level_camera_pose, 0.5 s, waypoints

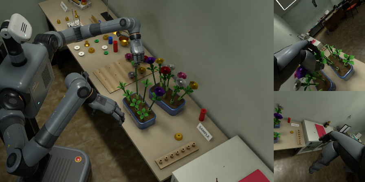R -109 1073 790, 0 100 0, 98 0 -19, 96, tips 17 -13 122, 29 106 123, 6 107 125, -18 107 121. L 10 1275 1303, 7 96 -26, -24 27 93, 10, tips 17 -27 123, 25 -63 124, 6 -45 64, -13 -42 56. Base. Camera 2333, 1 76 65, 100 -1 0
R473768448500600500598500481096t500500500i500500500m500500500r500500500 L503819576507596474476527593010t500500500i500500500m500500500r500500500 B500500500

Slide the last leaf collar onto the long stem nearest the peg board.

L503822575507596475475526593000t501492498i499509498
